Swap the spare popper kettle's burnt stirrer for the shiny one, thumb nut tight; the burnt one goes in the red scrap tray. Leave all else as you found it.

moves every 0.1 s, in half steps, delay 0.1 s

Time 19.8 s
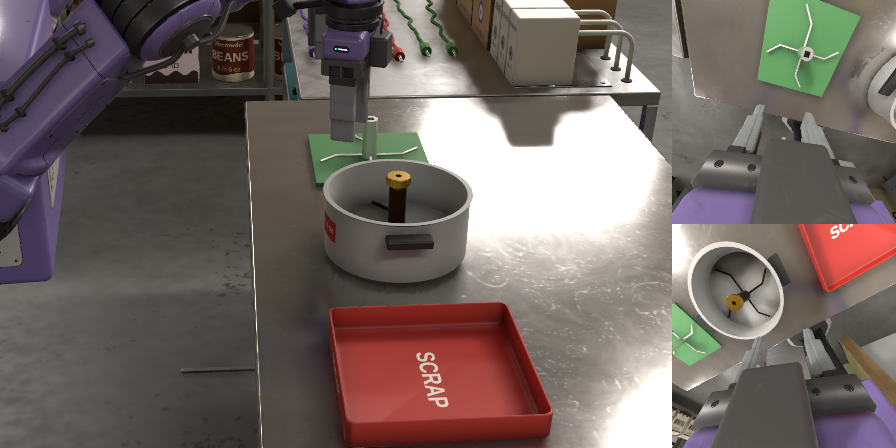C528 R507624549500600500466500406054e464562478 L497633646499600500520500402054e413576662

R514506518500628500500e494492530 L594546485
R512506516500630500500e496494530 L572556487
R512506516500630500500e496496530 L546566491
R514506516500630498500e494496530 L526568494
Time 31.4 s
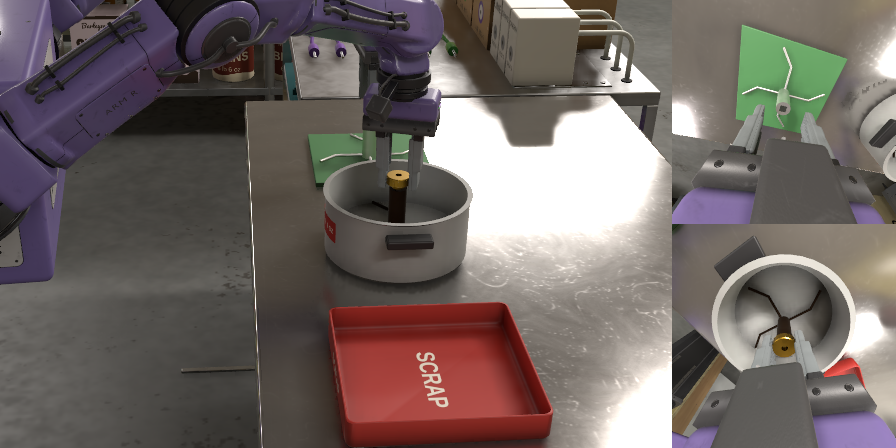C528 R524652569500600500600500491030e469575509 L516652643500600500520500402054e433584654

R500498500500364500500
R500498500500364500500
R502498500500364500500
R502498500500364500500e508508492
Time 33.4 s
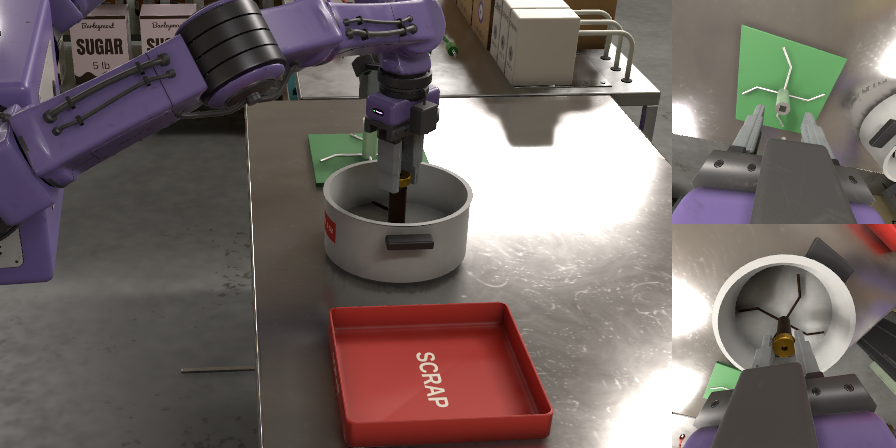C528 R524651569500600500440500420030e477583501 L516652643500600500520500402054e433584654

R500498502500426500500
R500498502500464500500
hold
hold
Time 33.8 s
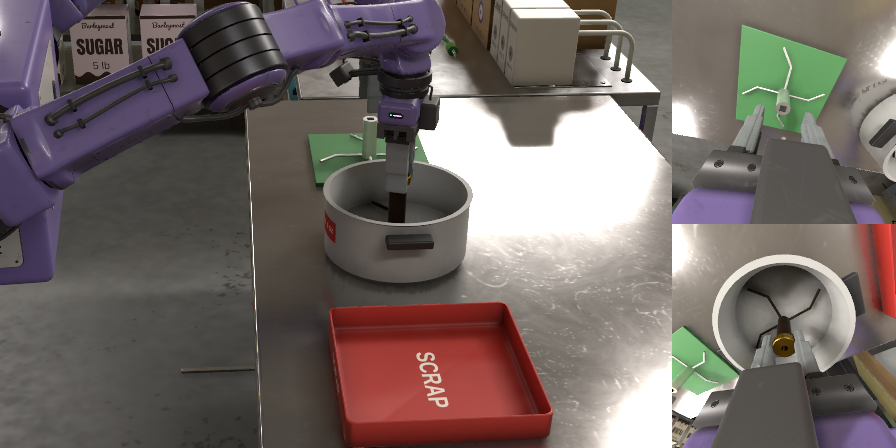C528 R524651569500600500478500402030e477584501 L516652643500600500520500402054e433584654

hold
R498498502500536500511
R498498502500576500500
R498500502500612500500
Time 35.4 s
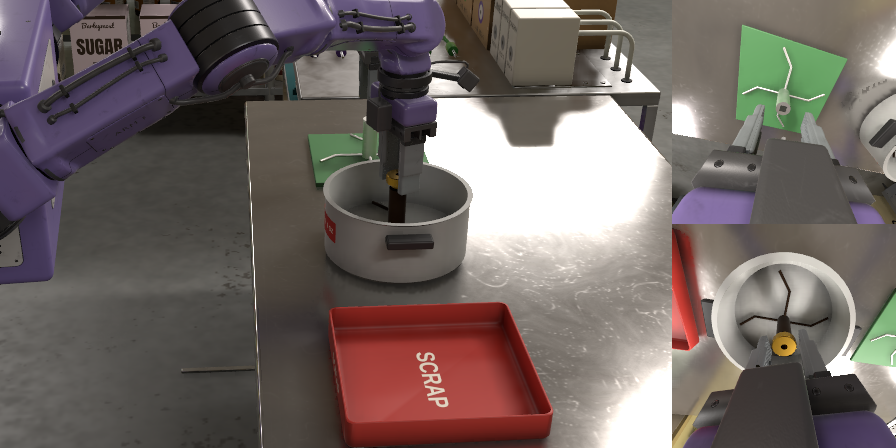C528 R524651569500600500463500593041e475580503 L516652643500600500520500402054e433584654

R498498500500636500500
R498498500500636500500
R498500500500636500500
R500500500500636500500
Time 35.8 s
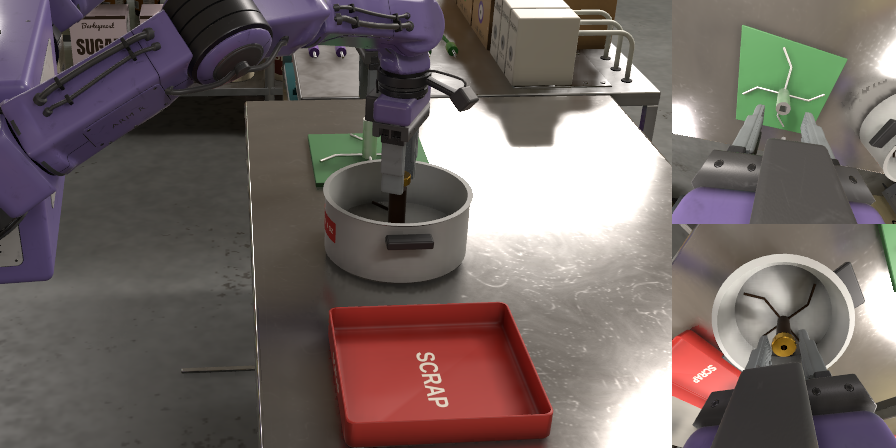C528 R524651569500600500544500590041e473578505 L516652643500600500520500402054e433584654

R500500500500636500500e488490516
R500500500500636500500
R500500500500636500500
R500498500500636500500
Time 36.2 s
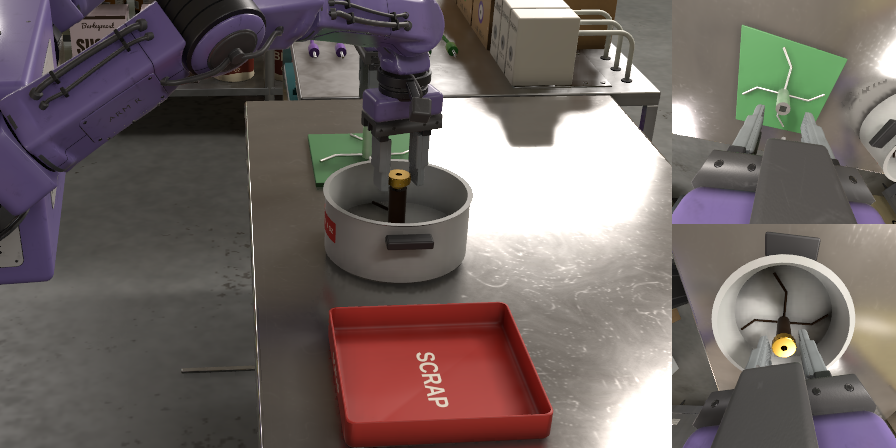C528 R524651569500600500596500528041e471576507 L516652643500600500520500402054e433584654

R500500500500634500500e484490518
R500500498500626500500
R500500500500610500500
R500500500500574500500
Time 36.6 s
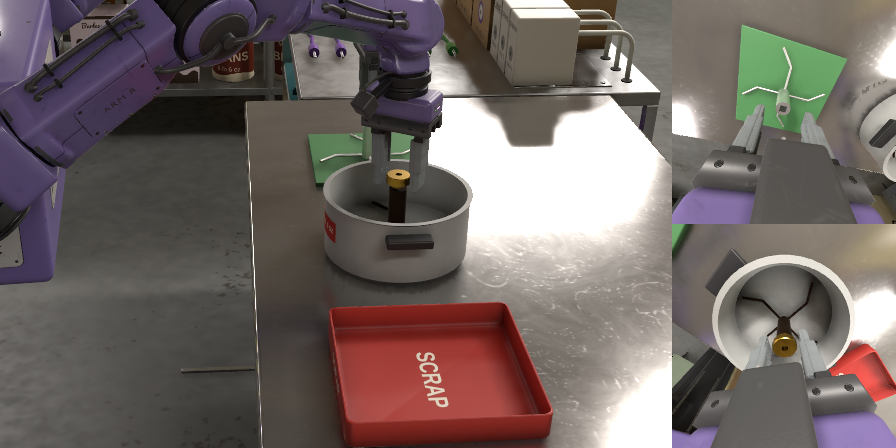C528 R524651569500600500587500450041e468574510 L516652643500600500520500402054e433584654

R500500500500530500460
R500498498500474500500
R500498498500428500500
R498498500500392500500
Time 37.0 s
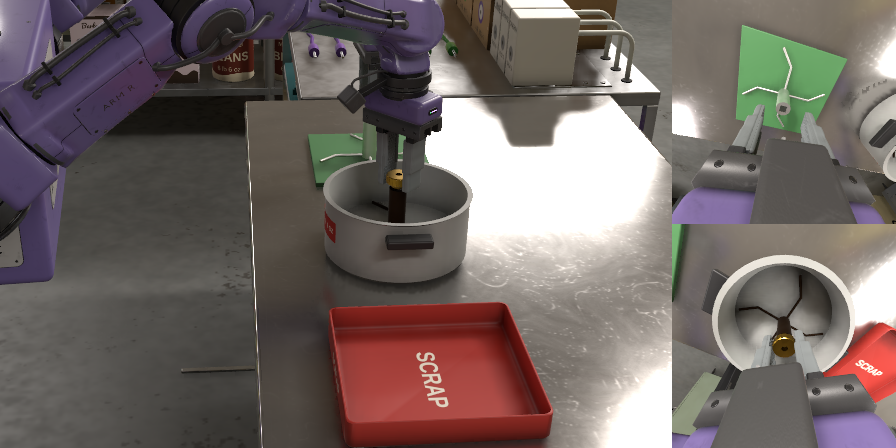C528 R524651569500600500580499440030e468574511 L516652643500600500520500402054e433584654

R498498500500374500500e512508486
R500498500500366500500
R500498498500364500500
R500498498500364500500
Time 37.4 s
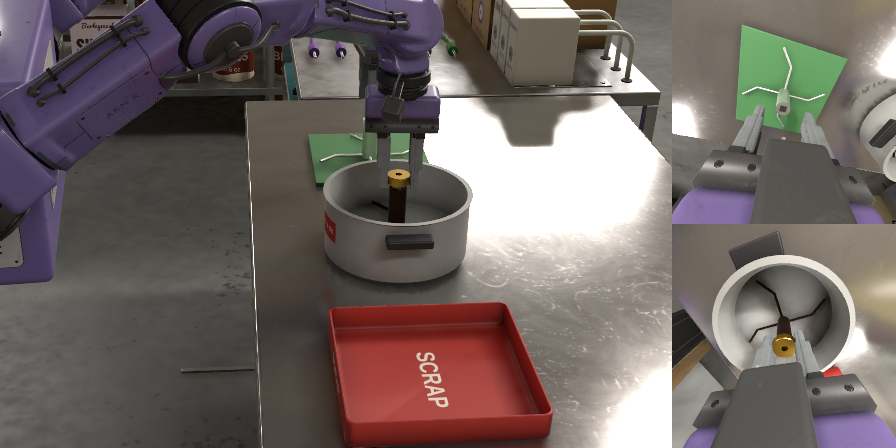C528 R524651569500600500598500522030e470576507 L515652643500600500520500402054e433584654

R500498498500364500500
R502498500500364500500e510508492
R502498500500364500500
R502498500500364500500
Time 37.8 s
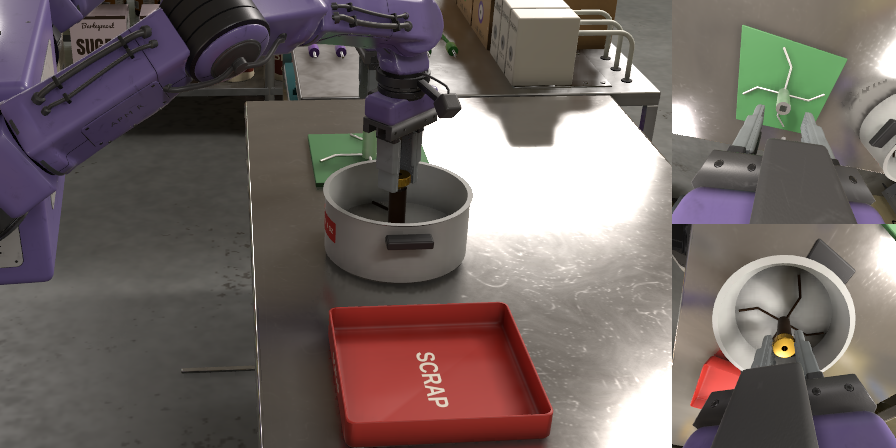C528 R524651569500600500558500581030e472577505 L515652643500600500520500402054e433584654

R502498500500364500500
R504498500500364500500
R504498500500364500500
R504498502500364498500e504506498
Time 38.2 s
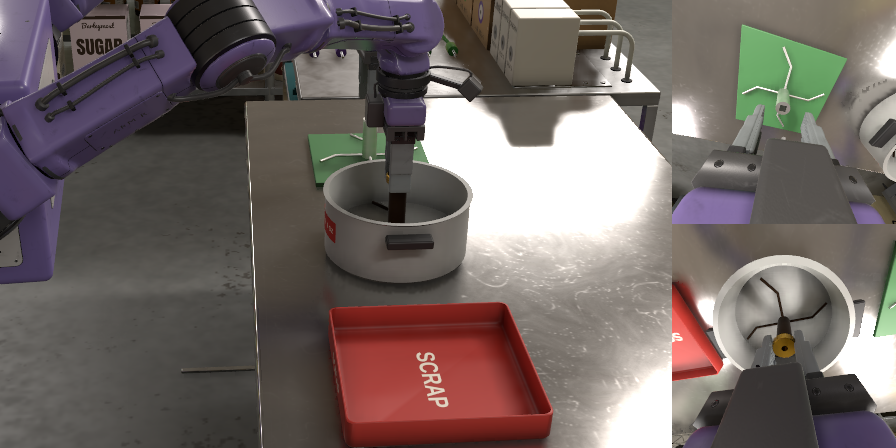C528 R524651569500600500479500598030e474579503 L515652643500600500520500402054e433584654

R504498502500364498500
R504498502500364498500
R502498502500364498500
R502498504500364498500
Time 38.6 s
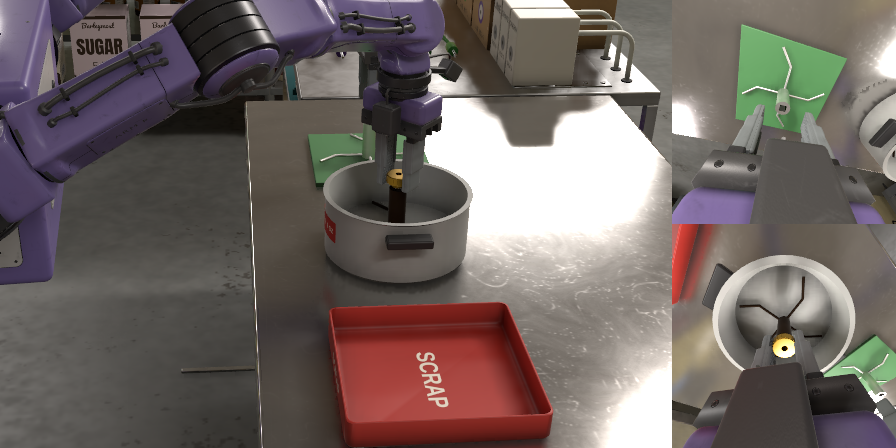C528 R524651569500600500414500550030e475580503 L515652643500600500520500402054e433584654

R502498504500364498500
R502498504500364498500
R502498504500364500500
R500498504500364500500e500502498
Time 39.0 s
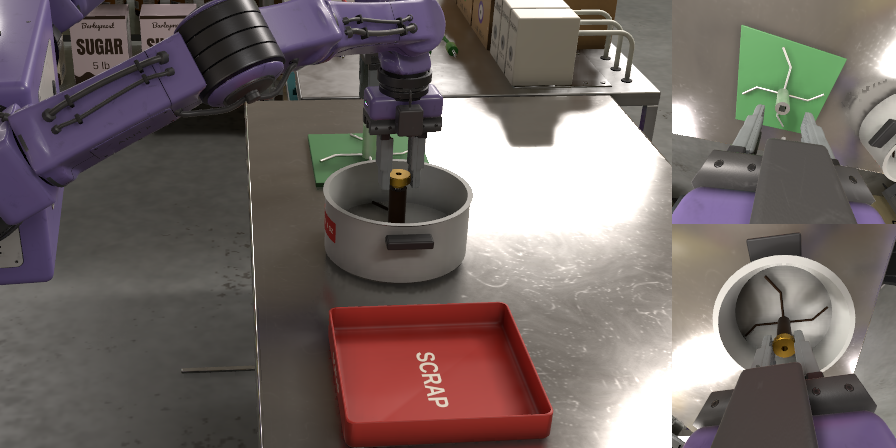C528 R524651569500600500405500470030e476582501 L516652643500600500520500402054e433584654

R500498504502364500500
R500498504502372500500
R498498504502388500500
R498498504502426500500
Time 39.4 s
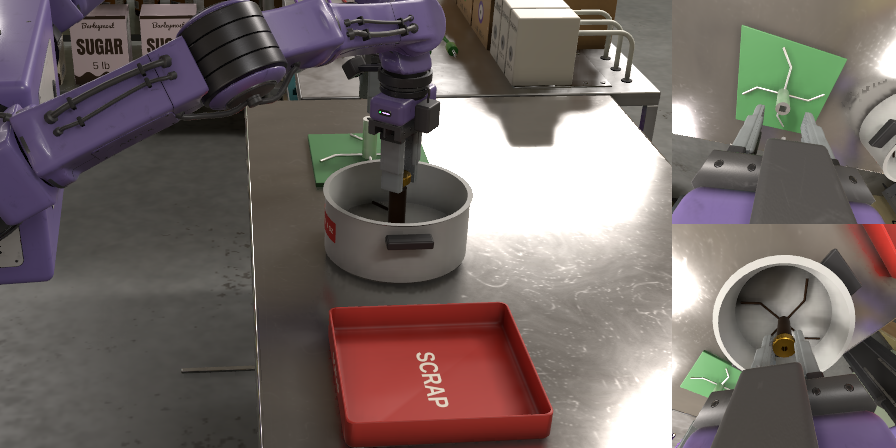C528 R524651569500600500456500410030e477583501 L516652643500600500520500402054e433584654

R498498502500462500500
hold
hold
hold
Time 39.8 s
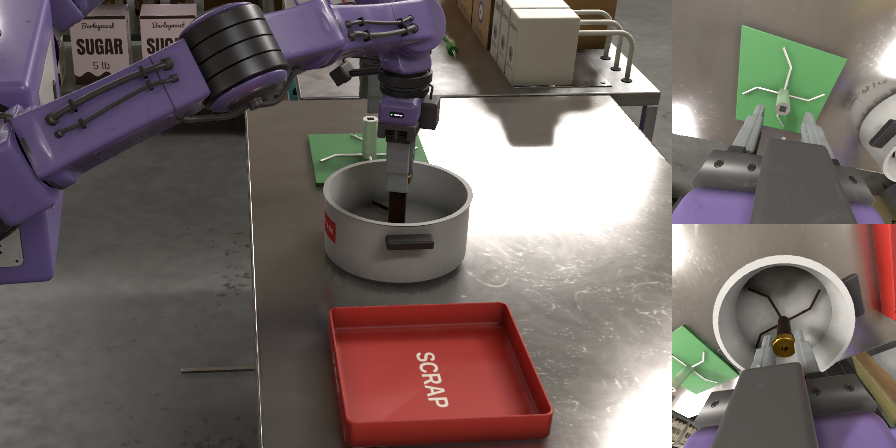C528 R524651569500600500479500402030e477584501 L516652643500600500520500402054e433584654

R498498502502538500511
R498498502502576500500
R498498502500612500500
R500500500500626500500e494490508
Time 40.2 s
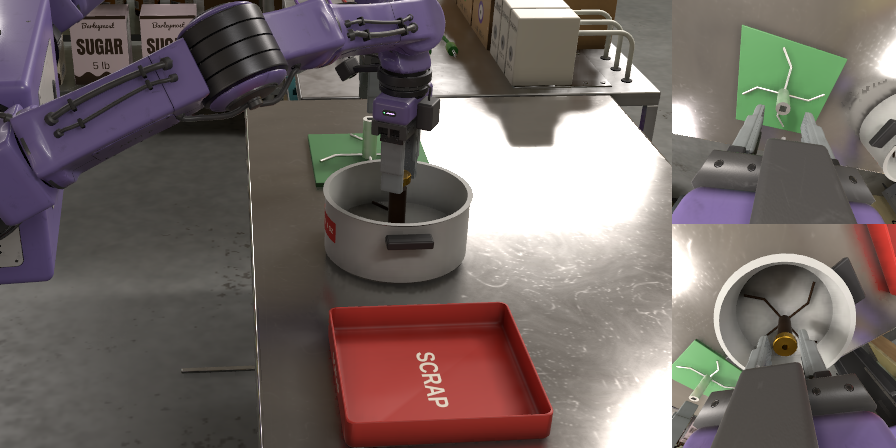C528 R524651569500600500453500412041e477583500 L516652643500600500520500402054e433584654

R500500500500634500500
R500498500500636500500
R500500500500636500500
R500500500500636500500
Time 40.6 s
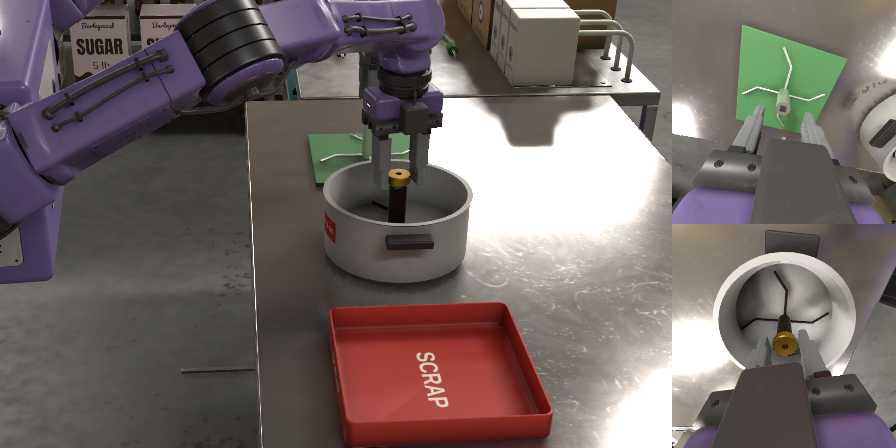C528 R524651569500600500404500473041e476582502 L516652643500600500520500402054e433584654

R500500500500636500500
R500500498500636500500e492490506
R500500498500636500500
R498498500500636500500
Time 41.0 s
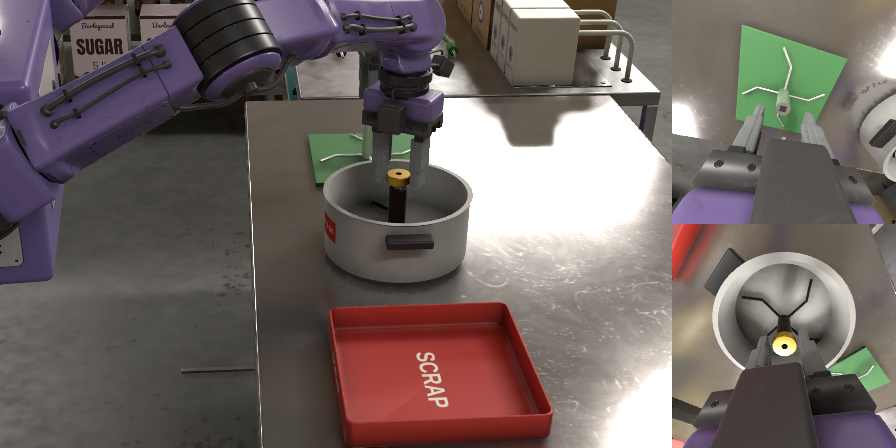C528 R524651569500600500416500554041e475581503 L516652643500600500520500402054e433584654

R498498500500636500500
R500500500500636500500
R500500500500636500500e490488510
R500500500500636500500
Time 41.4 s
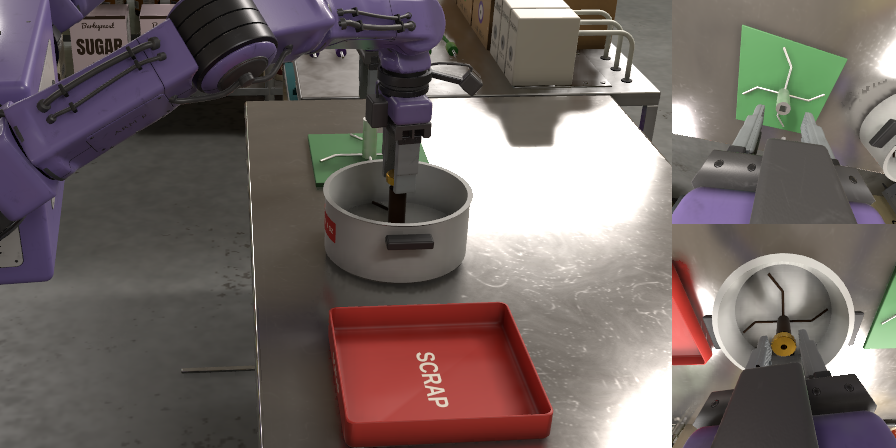C528 R524651569500600500483500599041e474580504 L516652643500600500520500402054e433584654

R500498500500636500500
R500500500500636500500
R500500500500636500500
R500500500500636500500e488488514
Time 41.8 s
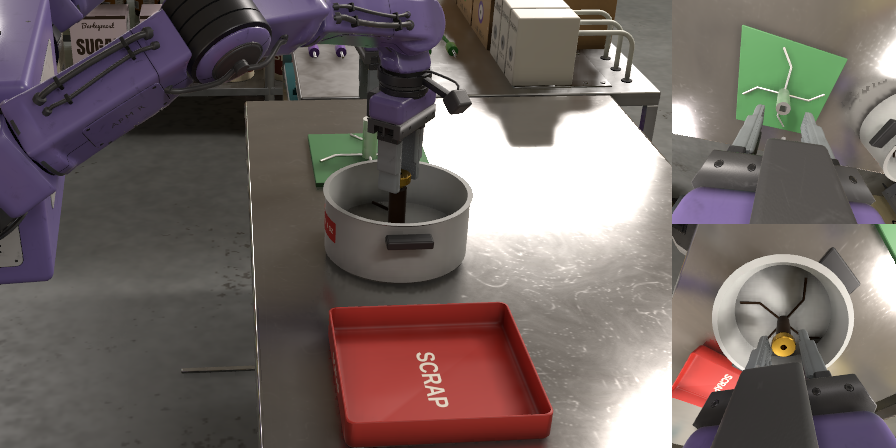C528 R524651569500600500562500579041e473578505 L516652643500600500520500402054e433584654

R500500498500636500500
R498500500500636500500
R498498500500636500500
R500500500500634500500
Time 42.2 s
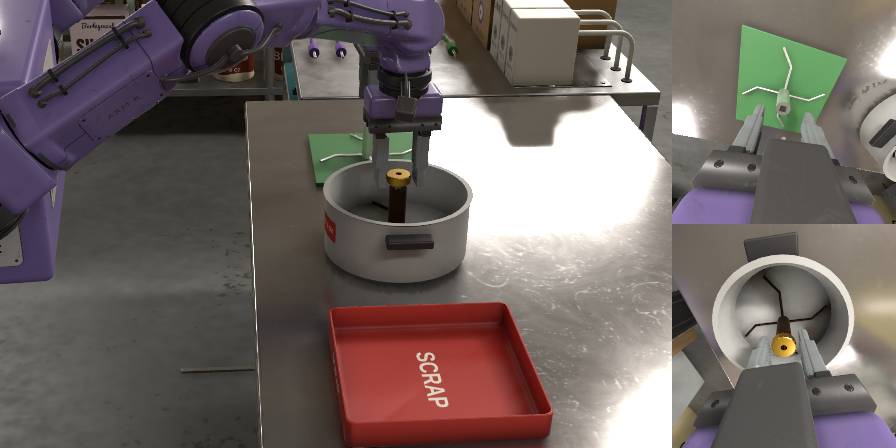C528 R524651569500600500600500507041e471576507 L516652643500600500520500402054e433584654

R500500498500626500500e484490518
R500500500500610500500
R500500500500574500500
R500498500500530500460
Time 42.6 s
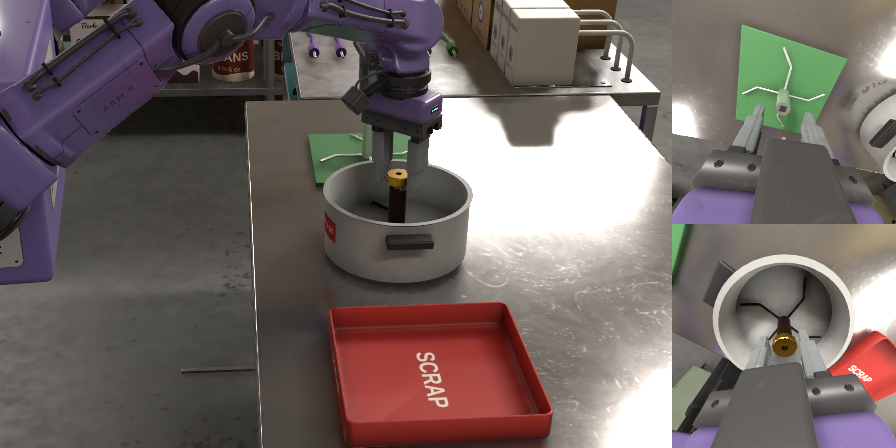C528 R524651569500600500579500438041e468574510 L516652643500600500520500402054e433584654

R500498498500474500500
R498500500500428502500
R498498500500392500500
R500498500500374500500
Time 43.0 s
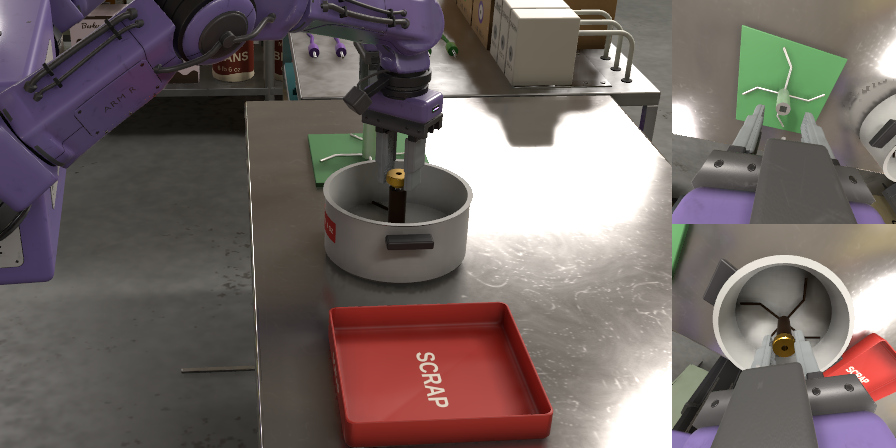C528 R524651569500600500588500453030e468574510 L516652643500600500520500402054e433584654

R500498500500366500500
R500498500500364500500e512508488
R500498500500364500500
R500498500500364500500
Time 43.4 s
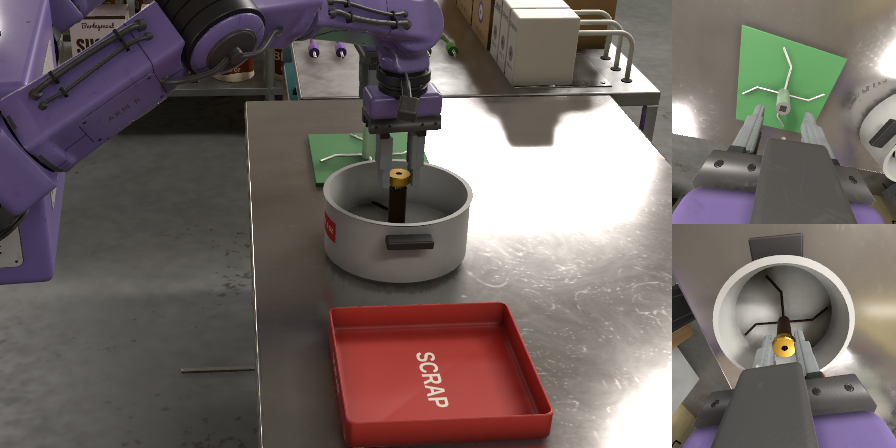C528 R524651569500600500595500532030e471576507 L516652643500600500520500402054e433584654

R502498500500364500500
R502498500500364500500
R502498500500364500500
R502498500500364500500e506508494
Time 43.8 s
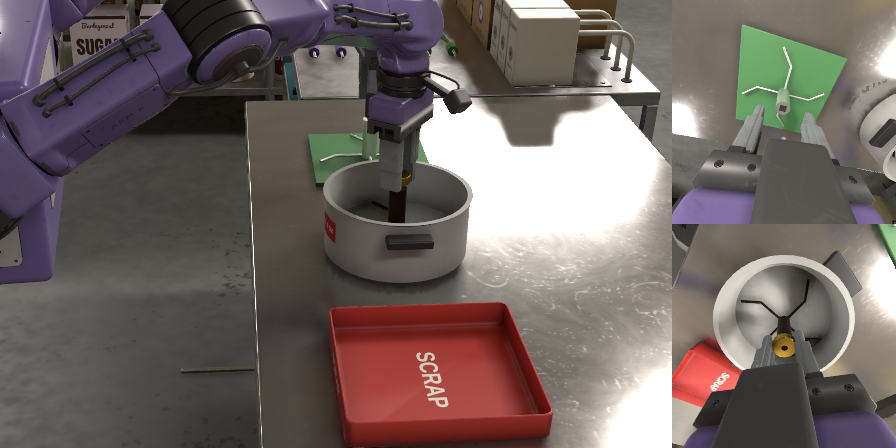C528 R524651569500600500540500592030e473578505 L515652643500600500520500402054e433584654

R502498500500364500500
R502498502500364498500
R504498502500364498500
R502498502500364498500
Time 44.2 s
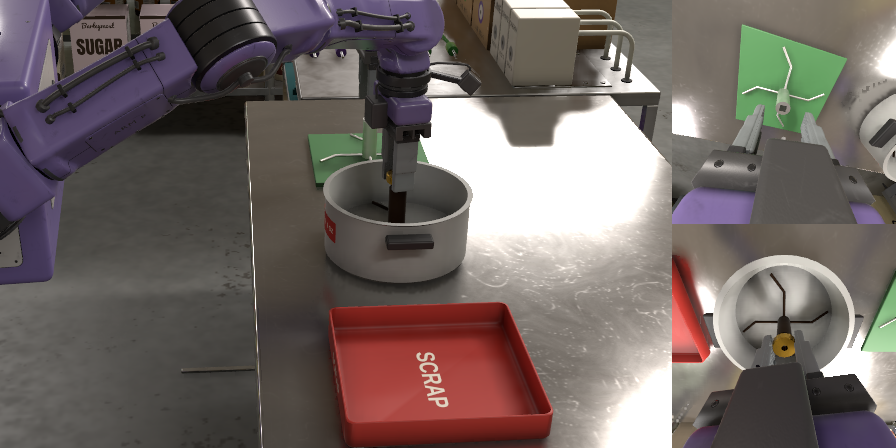C528 R524651569500600500459500591030e474579503 L515652643500600500520500402054e433584654

R502498502500364498500
R502498502500364498500e504504498
R502498504500364498500
R502498504500364498500
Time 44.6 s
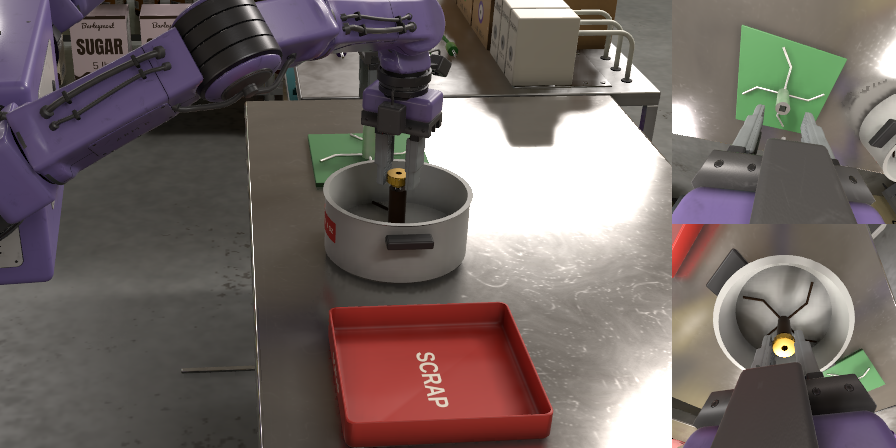C528 R524651569500600500405500532030e476581502 L516652643500600500520500402054e433584654

R502498504500364498500
R500498504500364498500
R500498504500362500500
R500498504502364500500
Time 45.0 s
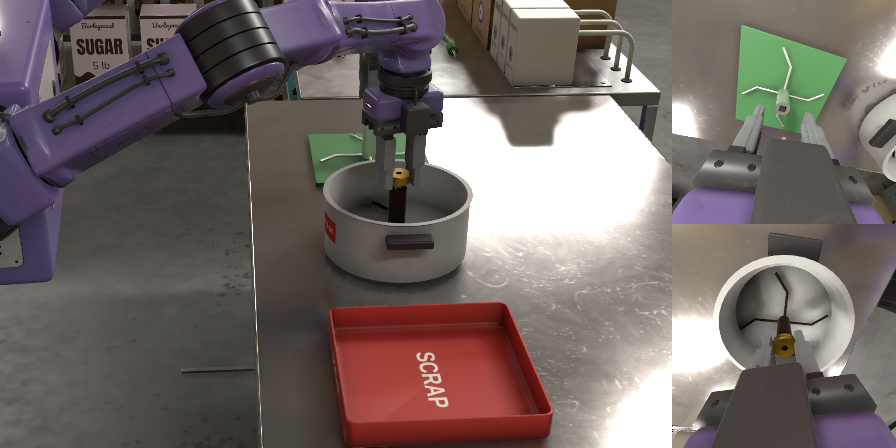C528 R524651569500600500413500451030e476582501 L516652643500600500520500402054e433584654

R500498504502372500500e502502498
R500498504502388500500
R498498502502426500500
R498498502500464500500
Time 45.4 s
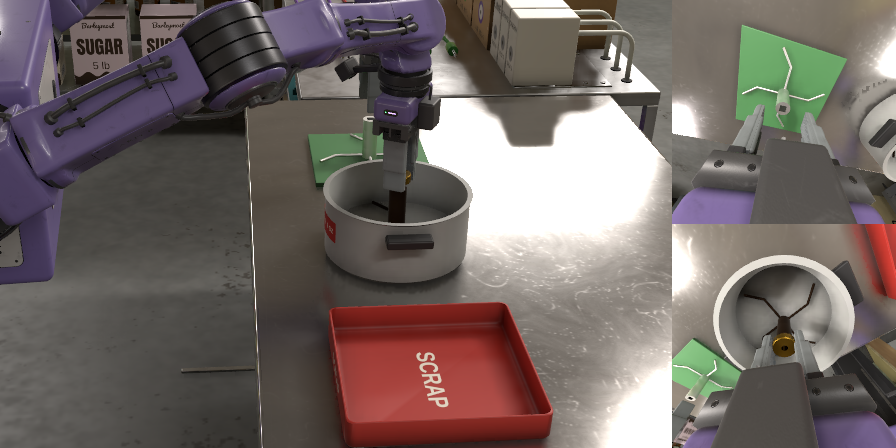C528 R524651569500600500469500405030e477583501 L516652643500600500520500402054e433584654

hold
hold
R498498502502500500500
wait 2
R498498502502536500511
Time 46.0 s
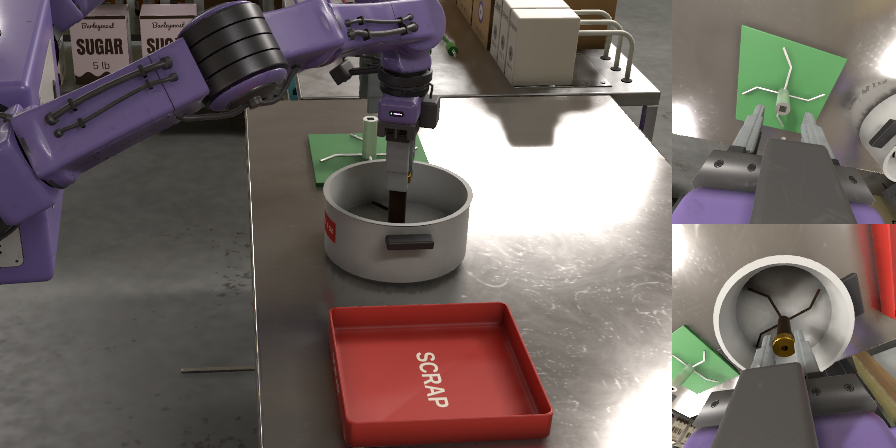C528 R524651569500600500478500402030e477583501 L516652643500600500520500402054e433584654

R498498502502576500500
R500500500500610500500
R500500500500626500500
R500500500500632500500
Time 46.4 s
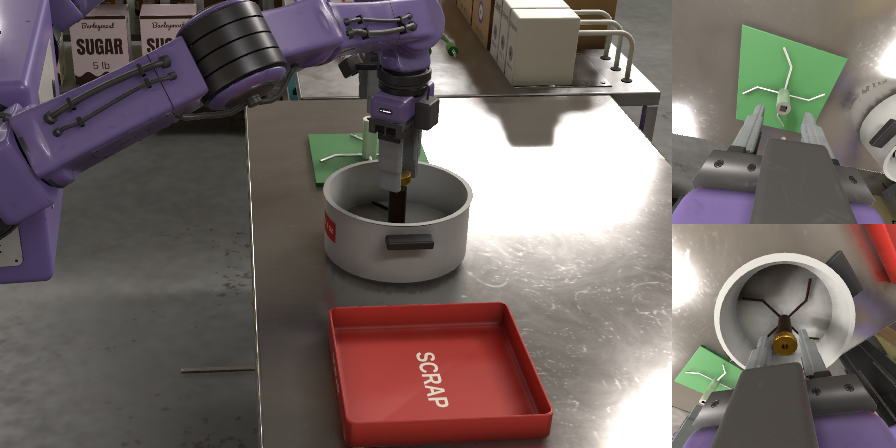C528 R524651569500600500445500417041e477583501 L515652643500600500520500402054e433584654

R500498500500636500500e494490506
R500500500500636500500
R500500500500636500500
R500500500500636500500
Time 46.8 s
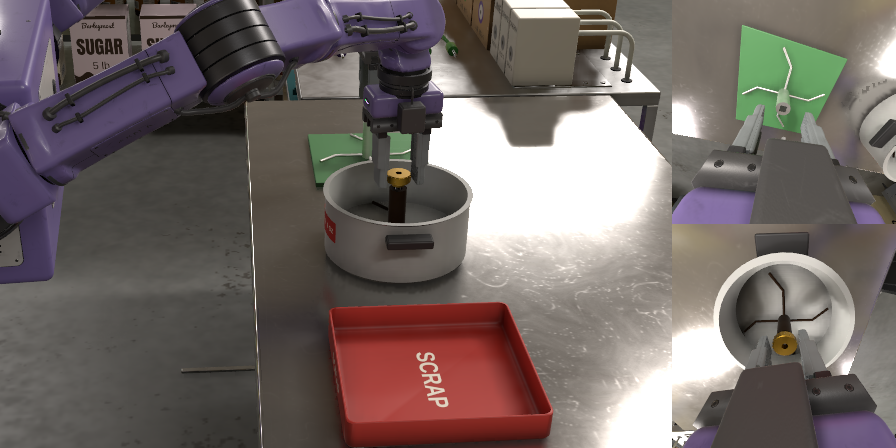C528 R524651569500600500401500483041e476582502 L516652643500600500520500402054e433584654

R500500500500636500500e492492506
R500500498500636500500
R500500500500636500500
R500498500500636500500
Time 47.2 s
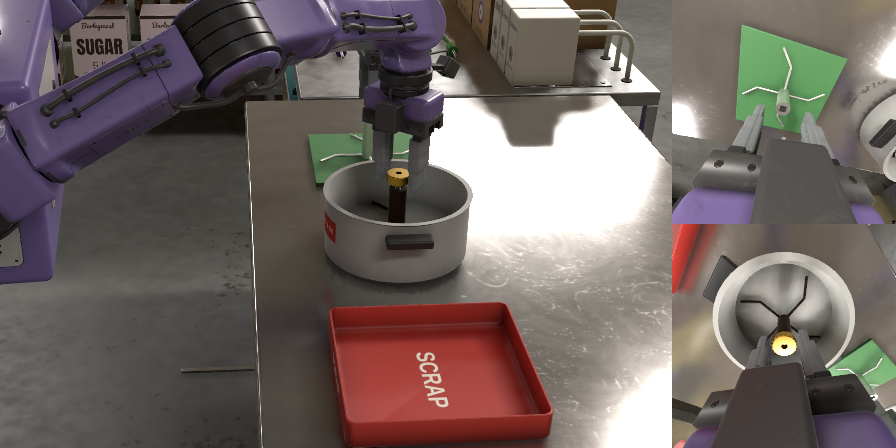C528 R524651569500600500421500562041e475581503 L516652643500600500520500402054e433584654

R500500500500636500500e490488508
R500500498500636500500
R498500498500636500500
R498498500500636500500
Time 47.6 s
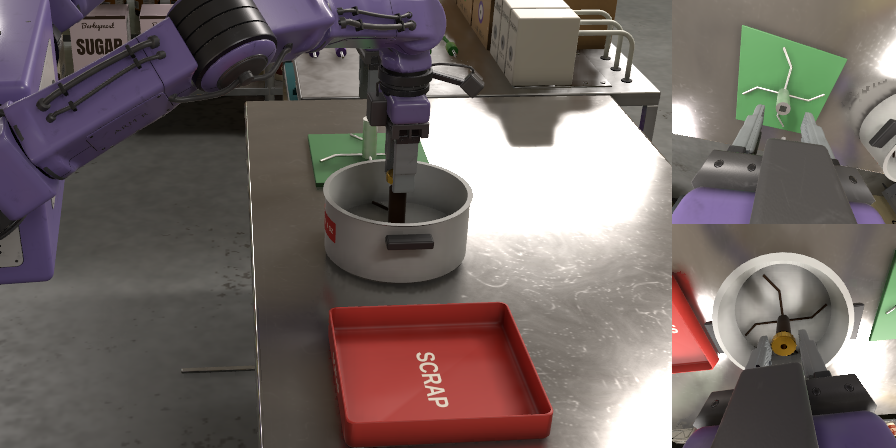C528 R524651569500600500493500600041e474579504 L516652643500600500520500402054e433584654

R498500500500636500500
R500500500500636500500
R500500500500636500500e486488516
R500500500500636500500
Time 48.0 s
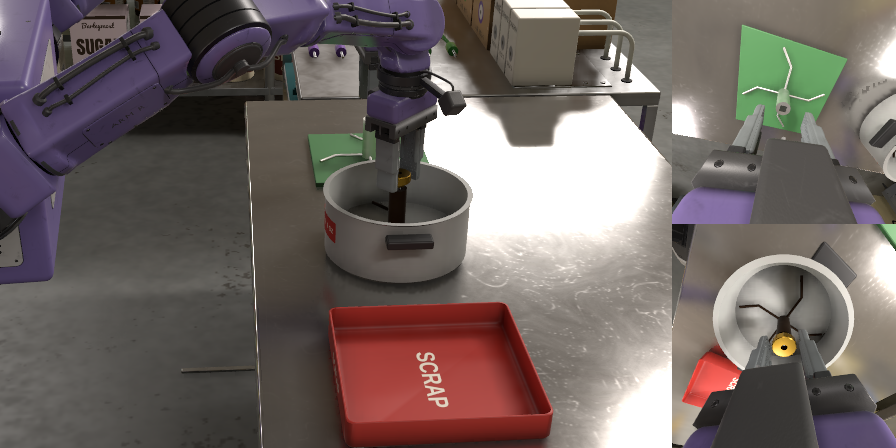C528 R524651569500600500569500572041e472577505 L516652643500600500520500402054e433584654

R500500500500636500500
R500498500500636500500
R500500500500634500500
R500500500500626502500
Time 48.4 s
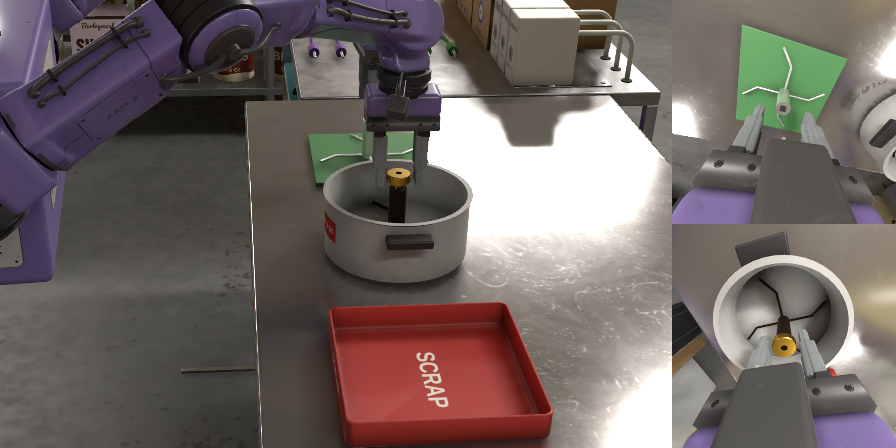C528 R524651569500600500600500497041e470575508 L515652643500600500520500402054e433584654

R500500500500612502500
R500500500500574500500e490492512
R500498498500530500460
R500498498500474500500
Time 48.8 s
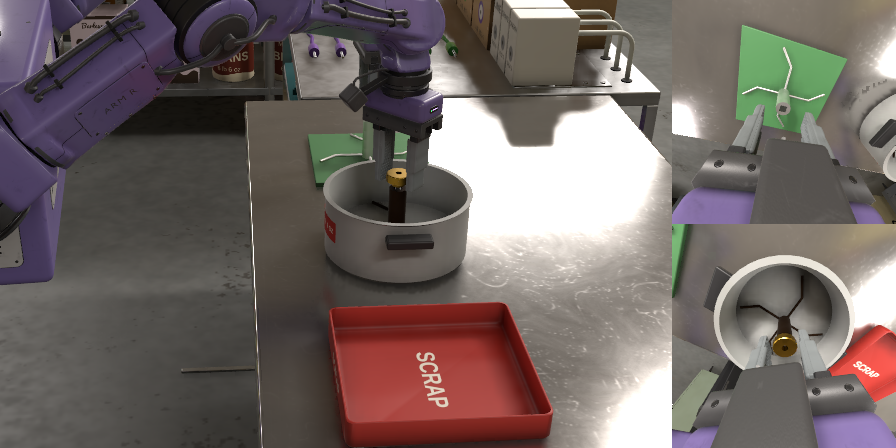C528 R524651569500600500576500435041e468574510 L516652643500600500520500402054e433584654

R498500500500428500500
R498500500500392500500
R500498500500374500500
R500498500500366500500
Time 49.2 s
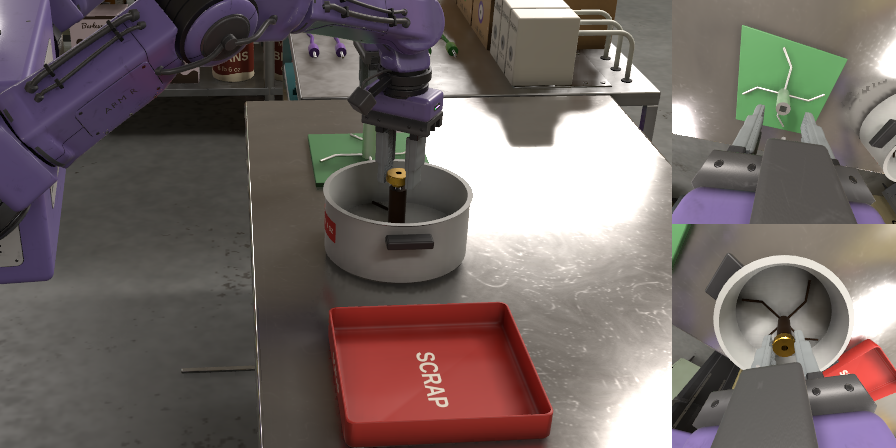C528 R524651569500600500592500461030e469575509 L516652643500600500520500402054e433584654

R500498500500364500500e510508488
R500498498500364500500
R502498500500364500500
R502498500500364500500
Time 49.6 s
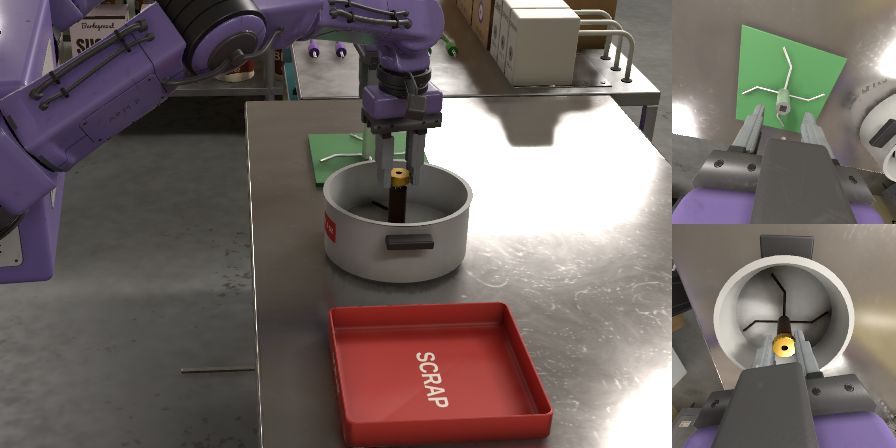C528 R524651569500600500591500542030e471576507 L515652643500600500520500402054e433584654

R502498500500364500500
R502498500500364500500
R502498500500364500500e506506494
R504498500500364500500
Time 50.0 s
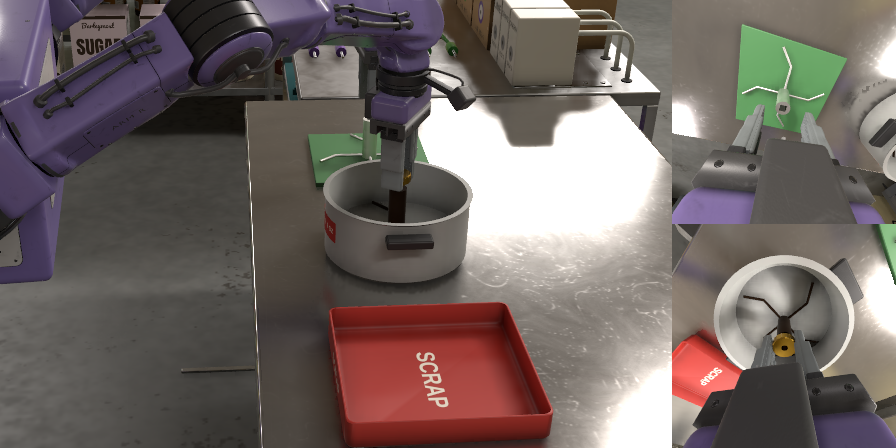C528 R524651569500600500530500595030e473578504 L515652643500600500520500402054e433584654

R504498502500364500500
R504498502500364500500
R504498502500364500500
R502498502500364498500
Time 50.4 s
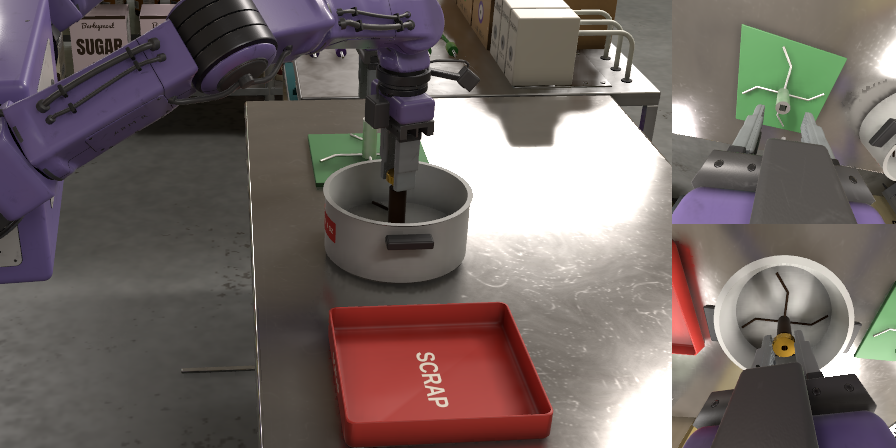C528 R524651569500600500450500587030e475580503 L515652643500600500520500402054e433584654

R502498502500364498500
R502498504500364500500e500504498
R502498504500364500500
R502498504502364500500
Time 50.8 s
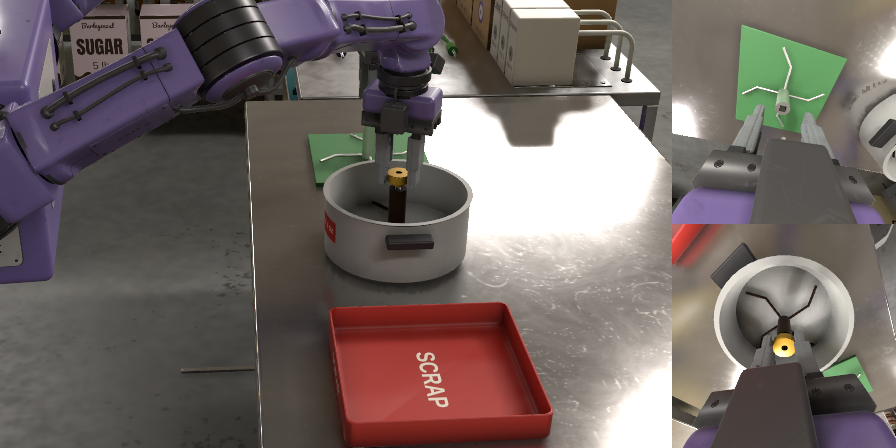C528 R524651569500600500402500521030e476581502 L516652643500600500520500402054e433584654

R500496504502364500500
R500496504502364500500
R500496504500364500500
R500496502500372500500
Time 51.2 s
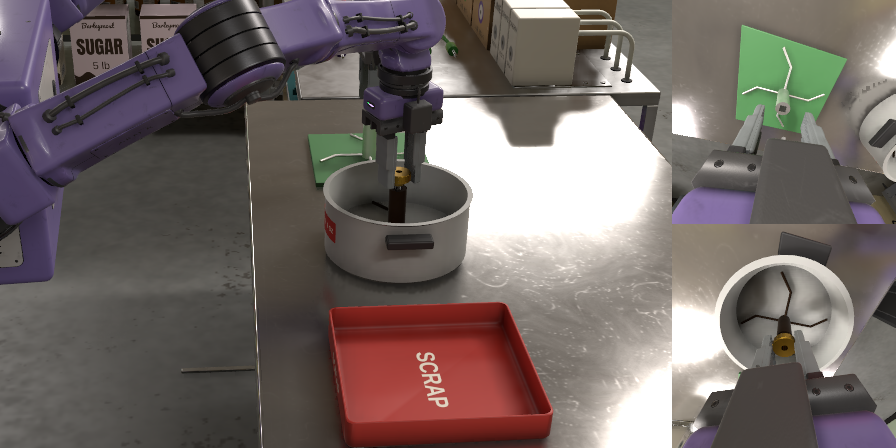C528 R524650569500600500418500442030e477582501 L516652643500600500520500402054e433584654

R498496502500388500500
R498498502500426500500
R498500502500464500500
hold
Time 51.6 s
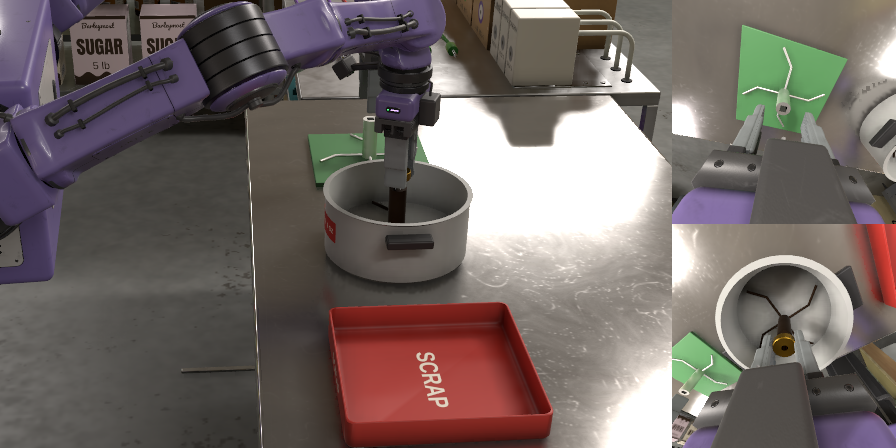C528 R524650569500600500476500403030e477583500 L516652643500600500520500402054e433584654

hold
hold
R498478502
R496458498
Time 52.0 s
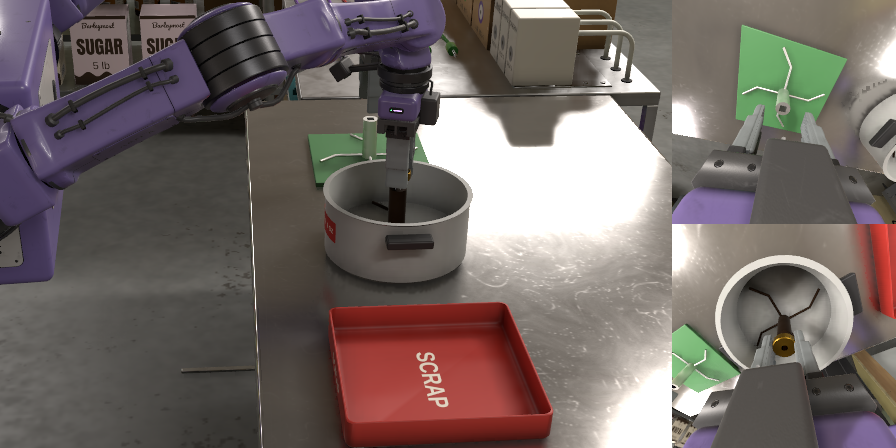C528 R524650569500600500478500402030e477584500 L516652643500600500520500402054e433584654

R488438486500506500500e482460486
R475436466500514500500
R455454439500524500500
R439476415500534500500
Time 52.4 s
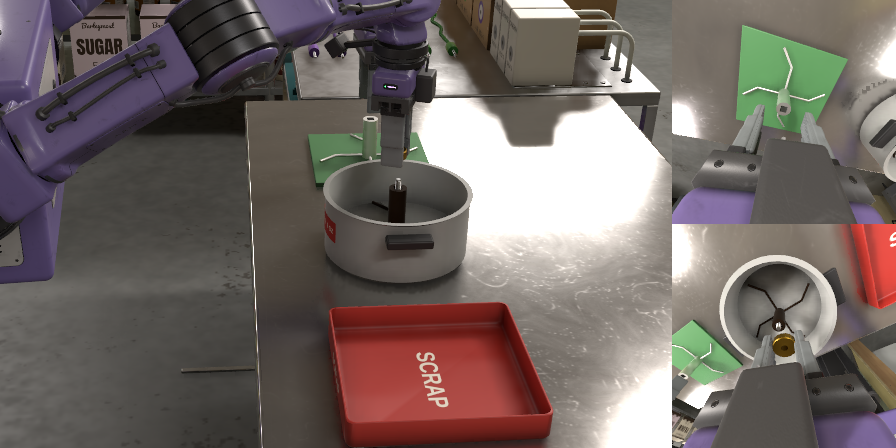C528 R522640566501600500473500404030e475578498 L516652644500600500520500402054e433584654

R430494401500540502500
R426500397500542502500
R426502399500542502500
R428506403500542502500
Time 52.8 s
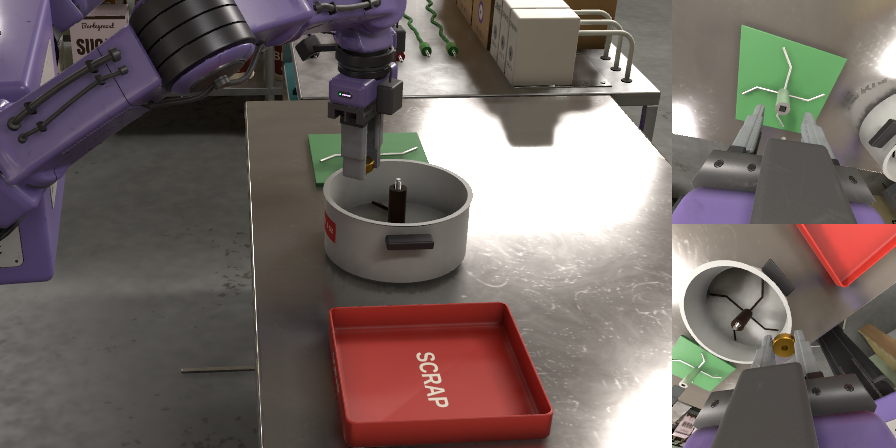C528 R510638549501600501452501412030e471570478 L516652643500600500520500402054e433584654

R435516413498542502500
R445532425498542502500
R457558441498544502500
R469582456500544502500
